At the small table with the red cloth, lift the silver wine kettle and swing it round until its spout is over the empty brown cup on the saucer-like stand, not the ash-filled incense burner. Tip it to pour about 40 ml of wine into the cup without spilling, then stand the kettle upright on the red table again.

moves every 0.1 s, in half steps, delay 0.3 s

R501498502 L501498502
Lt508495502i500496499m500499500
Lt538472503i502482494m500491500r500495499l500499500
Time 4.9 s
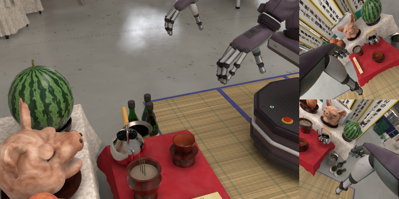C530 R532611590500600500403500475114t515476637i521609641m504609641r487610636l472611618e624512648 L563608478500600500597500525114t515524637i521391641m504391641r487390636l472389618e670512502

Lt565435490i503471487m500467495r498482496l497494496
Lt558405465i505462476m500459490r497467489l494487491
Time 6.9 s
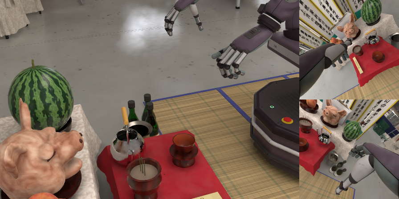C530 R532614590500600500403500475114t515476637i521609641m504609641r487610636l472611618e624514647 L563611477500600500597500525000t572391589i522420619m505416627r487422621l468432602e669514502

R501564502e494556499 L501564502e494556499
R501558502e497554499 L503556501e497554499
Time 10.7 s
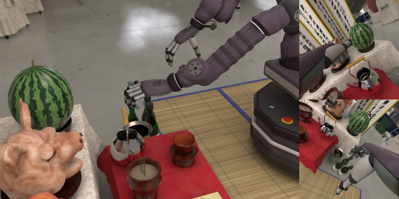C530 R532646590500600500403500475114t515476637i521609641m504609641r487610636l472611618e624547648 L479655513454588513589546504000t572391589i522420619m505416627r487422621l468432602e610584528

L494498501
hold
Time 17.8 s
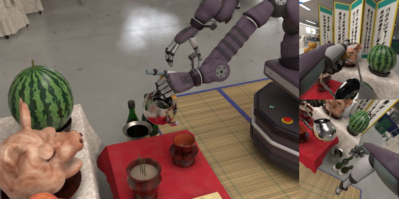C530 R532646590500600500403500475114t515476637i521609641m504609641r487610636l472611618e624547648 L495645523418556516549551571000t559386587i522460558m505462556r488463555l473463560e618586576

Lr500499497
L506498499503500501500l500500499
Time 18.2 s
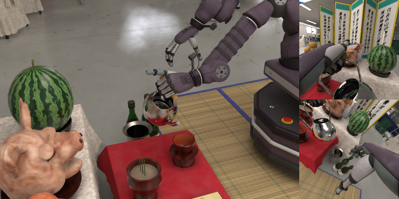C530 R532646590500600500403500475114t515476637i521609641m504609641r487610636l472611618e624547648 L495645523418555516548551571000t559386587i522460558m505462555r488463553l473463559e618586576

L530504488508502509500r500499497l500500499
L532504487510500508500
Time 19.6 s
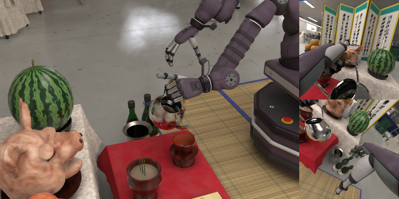C530 R532646590500600500403500475114t515476637i521609641m504609641r487610636l472611618e624547648 L502647521414547521545550574000t559386587i522461557m505462554r488464547l473465556e618582572

L499494494514500508500
L500494493514500508500l500499499
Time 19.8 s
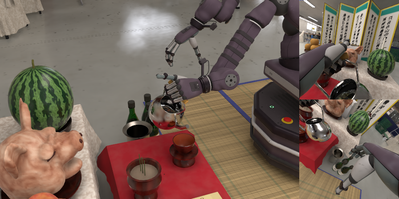C530 R532646590500600500403500475114t515476637i521609641m504609641r487610636l472611618e624547648 L501647520413545522544549575000t559386587i522461557m505462554r488464547l472465555e618582571

L504490491514500508500
L507490489513500509500l500499499
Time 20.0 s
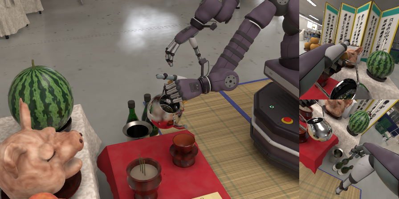C530 R532646590500600500403500475114t515476637i521609641m504609641r487610636l472611618e624547648 L501646520412542524543547577000t559386587i522461557m505462554r488464547l472465555e617582570

L509492487513500509500
L510492489511500507500
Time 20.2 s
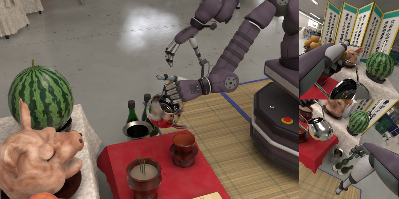C530 R532646590500600500403500475114t515476637i521609641m504609641r487610636l472611618e624547648 L501646520411539525542545579000t559386587i522461557m505462554r488464547l472465554e617582569

L507494493l500499499
L505494497
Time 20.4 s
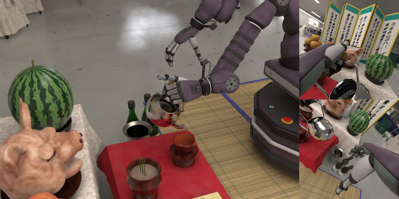C530 R532646590500600500403500475114t515476637i521609641m504609641r487610636l472611618e624547648 L501645518410535526540543581000t559386587i522461557m505462554r488464547l472465554e616582567

hold
Ll500499499
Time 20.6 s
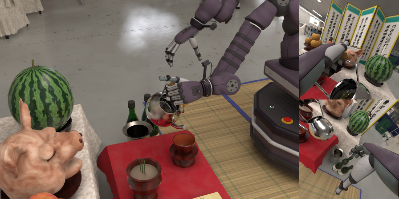C530 R532646590500600500403500475114t515476637i521609641m504609641r487610636l472611618e624547648 L502644518410534527540542581000t559386587i522461557m505462554r488464547l472464554e616581566

hold
hold
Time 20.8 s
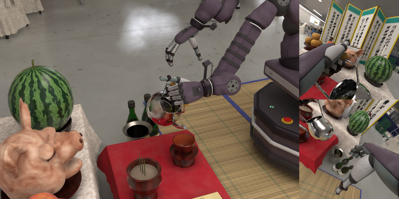C530 R532646590500600500403500475114t515476637i521609641m504609641r487610636l472611618e624547648 L502644518410534527540542581000t559386587i522461557m505462554r488464547l473464554e616581566

hold
hold
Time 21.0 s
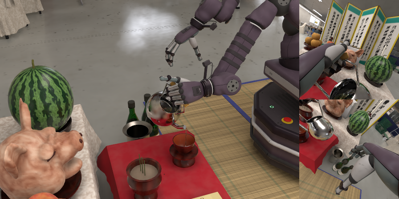C530 R532646590500600500403500475114t515476637i521609641m504609641r487610636l472611618e624547648 L502644518410534527540542581000t559386587i522461557m505462554r488464547l473464553e616581566

Ll499499499
R502498499
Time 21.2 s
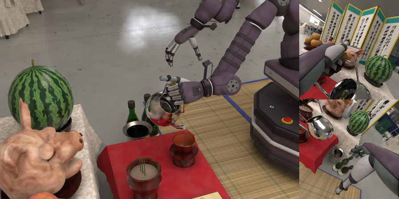C530 R532646590500600500403500475114t515476637i521609641m504609641r487610636l472611618e624547648 L502644518410534527540542581000t559386587i522461557m505462554r488464547l473464553e616581566

hold
Ll500499499
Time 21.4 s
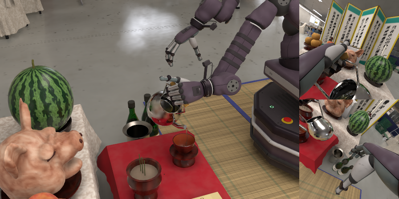C530 R532646590500600500403500475114t515476637i521609641m504609641r487610636l472611618e624547648 L502644518410534527540542581000t559386587i522461557m505462554r488464547l472464553e616581566

hold
R503498501
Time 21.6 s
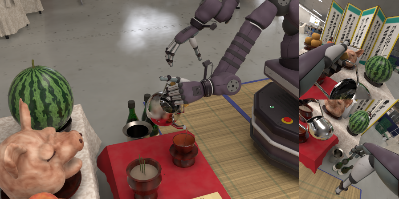C530 R532646590500600500403500475114t515476637i521609641m504609641r487610636l472611618e624547648 L502644518410534527540542581000t559386587i522461557m505462554r488464547l472464553e616581566

Ll500499499
hold
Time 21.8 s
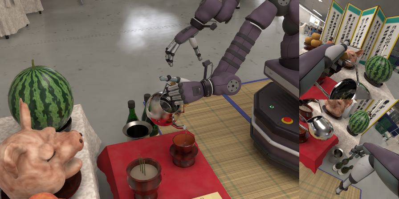C530 R532646590500600500403500475114t515476637i521609641m504609641r487610636l472611618e624547648 L502644518410534527540542581000t559386587i522461557m505462554r488464547l472464553e616581566

hold
hold
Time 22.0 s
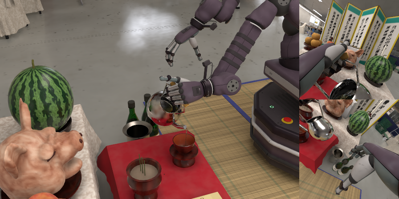C530 R532646590500600500403500475114t515476637i521609641m504609641r487610636l472611618e624547648 L502644518410534527540542581000t559386587i522461557m505462554r488464547l472464552e616581566

Ll500499499
hold
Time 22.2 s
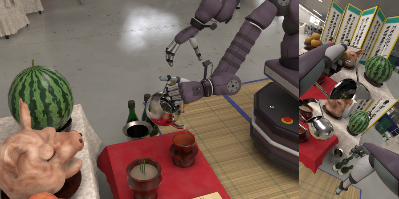C530 R532646590500600500403500475114t515476637i521609641m504609641r487610636l472611618e624547648 L502644518410534527540542581000t559386587i522461557m505462554r488464547l472464552e616581566

hold
hold
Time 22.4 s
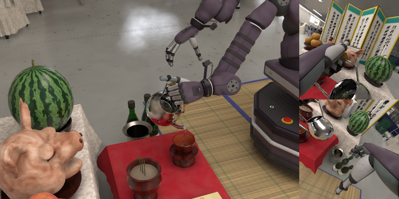C530 R532646590500600500403500475114t515476637i521609641m504609641r487610636l472611618e624547648 L502644518410534527540542581000t559386587i522461557m505462554r488464547l472465552e616581566

hold
Ll500499499
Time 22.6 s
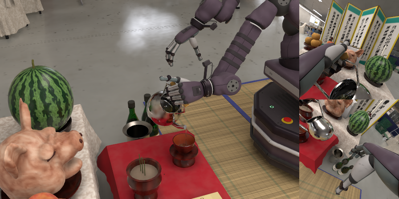C530 R532646590500600500403500475114t515476637i521609641m504609641r487610636l472611618e624547648 L502644518410534527540542581000t559386587i522461557m505462554r488464547l472465552e616581566

hold
hold
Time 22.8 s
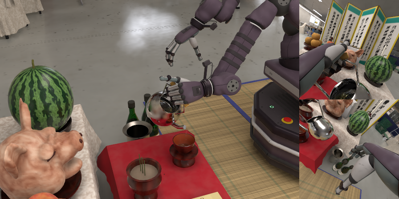C530 R532646590500600500403500475114t515476637i521609641m504609641r487610636l472611618e624547648 L502644518410534527540542581000t559386587i522461557m505462554r488464547l472465552e616581566

hold
hold
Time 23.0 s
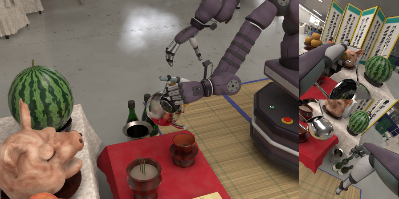C530 R532646590500600500403500475114t515476637i521609641m504609641r487610636l472611618e624547648 L502644518410534527540542581000t559386587i522461557m505462554r488464547l472465552e616581566

hold
hold
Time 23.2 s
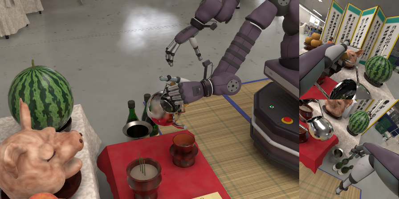C530 R532646590500600500403500475114t515476637i521609641m504609641r487610636l472611618e624547648 L502644518410534527540542581000t559386587i522461557m505462554r488464547l472465551e616581566

hold
L503496498503500501500
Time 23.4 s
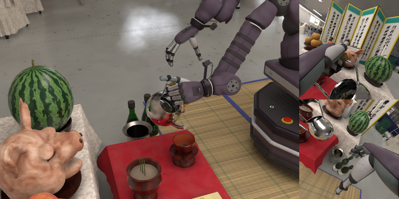C530 R532646590500600500403500475114t515476637i521609641m504609641r487610636l472611618e624547648 L502644518410534527540542581000t559386587i522461557m505462554r488464547l472465551e616581566

L503496498504500502500
L502496496
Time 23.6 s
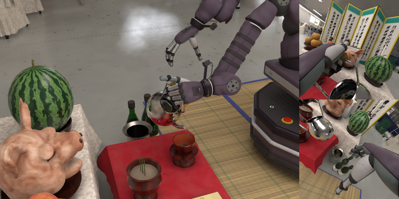C530 R532646590500600500403500475114t515476637i521609641m504609641r487610636l472611618e624547648 L502644518410534527540542581000t559386587i522461557m505462554r488464547l472465551e616581566

hold
hold
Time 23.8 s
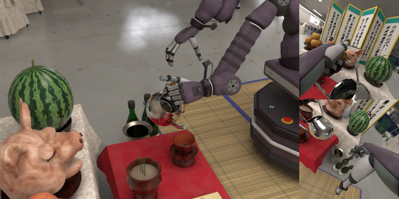C530 R532646590500600500403500475114t515476637i521609641m504609641r487610636l472611618e624547648 L502644518409533527540542582000t559386587i522461557m505462554r488464547l472465551e616581566

hold
L503496501
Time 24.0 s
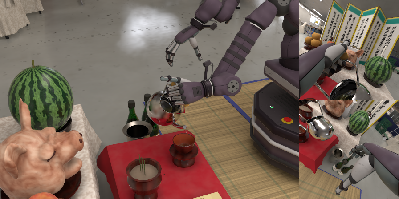C530 R532646590500600500403500475114t515476637i521609641m504609641r487610636l472611618e624547648 L502644517409532527539542582000t559386587i522461557m505462554r488464547l472465551e616581565

hold
hold
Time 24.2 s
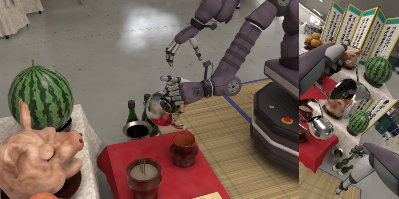C530 R532646590500600500403500475114t515476637i521609641m504609641r487610636l472611618e624547648 L502644517409532527539542582000t559386587i522461557m505462554r488464547l472465551e616581565

L502496499
hold
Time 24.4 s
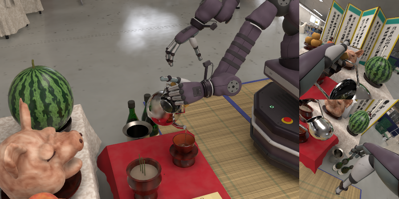C530 R532646590500600500403500475114t515476637i521609641m504609641r487610636l472611618e624547648 L502644517409532527539542582000t559386587i522461557m505462554r488464547l472465551e616581565

hold
hold
